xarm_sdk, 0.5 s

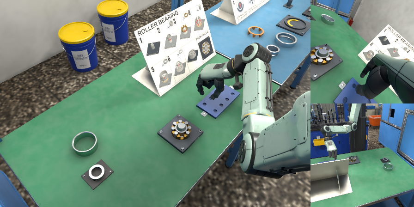R 496 -322 85, 0 -2 -100, 95 30 0, 14, tips 19 33 148, 20 79 150, 8 53 89, -13 48 79. Camera 108 288 818, 50 -43 -76, -64 -77 1
arm.set_servo_cartesian([496.5, -321.6, 84.9, -179.8, 1.2, 107.4])
arm.set_gripper_position(103)
arm.move_thumb(19.1, 33.1, 148.5)
arm.move_index(20.5, 79.4, 150.4)
arm.move_middle(8.2, 52.8, 88.9)
arm.move_ring(-13.2, 48.3, 79.2)

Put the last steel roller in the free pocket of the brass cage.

arm.set_servo_cartesian([514.7, -434.4, 79.9, -180.0, 0.2, 105.7])
arm.set_gripper_position(101)
arm.move_thumb(19.1, 33.2, 148.5)
arm.move_index(20.4, 79.2, 150.4)
arm.move_middle(8.0, 52.8, 88.9)
arm.move_ring(-13.3, 48.3, 79.3)
